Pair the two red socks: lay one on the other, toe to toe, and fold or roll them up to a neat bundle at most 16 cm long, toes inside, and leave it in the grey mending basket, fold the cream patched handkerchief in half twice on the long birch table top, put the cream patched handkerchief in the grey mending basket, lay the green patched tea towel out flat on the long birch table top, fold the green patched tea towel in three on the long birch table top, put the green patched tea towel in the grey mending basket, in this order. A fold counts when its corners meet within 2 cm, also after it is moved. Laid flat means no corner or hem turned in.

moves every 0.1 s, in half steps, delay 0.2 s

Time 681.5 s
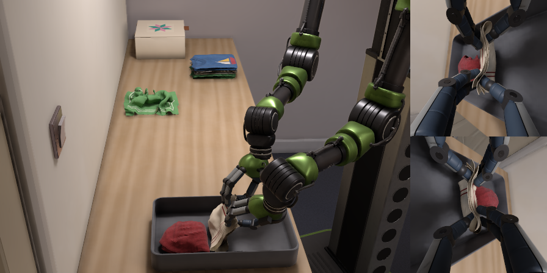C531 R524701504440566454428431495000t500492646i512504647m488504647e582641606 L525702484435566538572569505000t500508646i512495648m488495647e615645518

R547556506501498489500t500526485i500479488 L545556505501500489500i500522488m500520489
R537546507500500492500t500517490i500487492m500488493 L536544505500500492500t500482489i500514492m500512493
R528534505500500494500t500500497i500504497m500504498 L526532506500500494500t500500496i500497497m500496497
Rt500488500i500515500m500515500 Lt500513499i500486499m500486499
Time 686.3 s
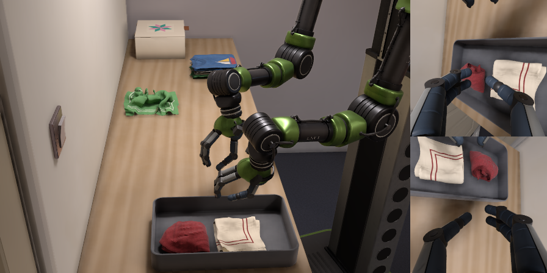C531 R510691538461581456415450484024t500479645i512519646m488520647e578644620 L518691501441579518581557513024t500521645i512480647m488480647e615646525

R412510597505492505500 L432508580499486498500
R413512595505492505500 L434510579499484498500
R415512595507492504500 L435510577499486498500
R422512589507494504500 L441510573501486496500
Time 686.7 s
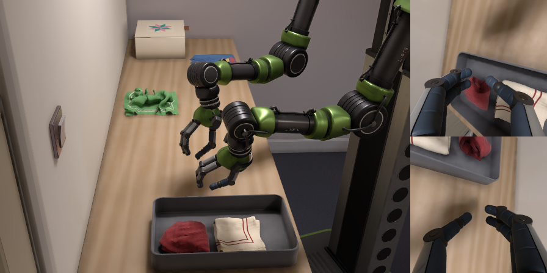C531 R495692554461581457417449478024t500479645i512519646m488520647e574644622 L506692515442581513581555520024t500521645i512480647m488480647e607644527

R436508571505494505500 L451506558501490498500
R455506551 L466504542499492498500
R476500527 L483502523500496500500
R491500513502500501500
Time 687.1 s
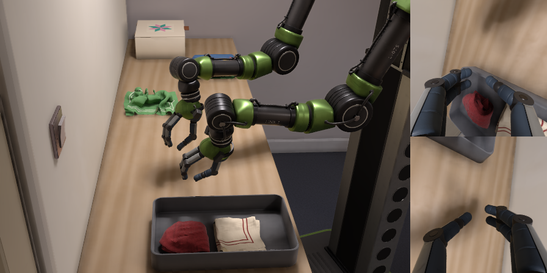C531 R481694569461582457419448473024t500479645i512519646m488520647e567642624 L495694527443582508580553527024t500521645i512480647m488480647e599641530

hold
R502498499 L502498499
hold
hold
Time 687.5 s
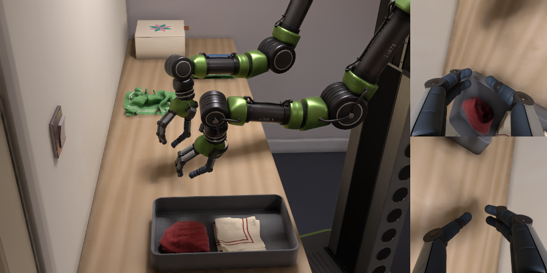C531 R477695573461582458420447472024t500479645i512519646m488520647e565641625 L493695530443582507580553528024t500521645i512480647m488480647e597640531

hold
hold
R504496499 L503498497
hold
hold
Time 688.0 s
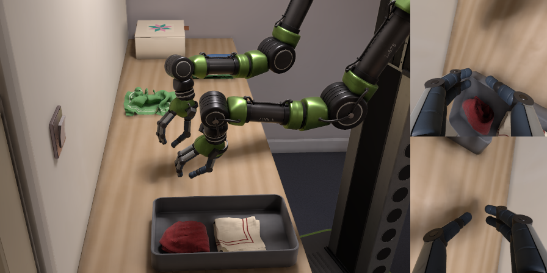C531 R477695572461582458420447472024t500479645i512519646m488520647e565641625 L493695530443582507580553528024t500521645i512480647m488480647e597640531

hold
hold
R502498499 B499497499
B498492497
B496483494
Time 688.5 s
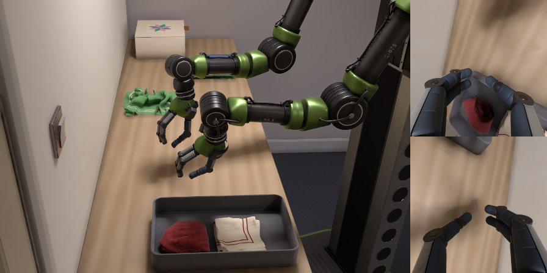C531 R478695572461582458420447472024t500479645i512519646m488520647e565641625 L493695529443582507580553528024t500521645i512480647m488480647e597640531

B494474491
B492464487
B490457484
B488450482
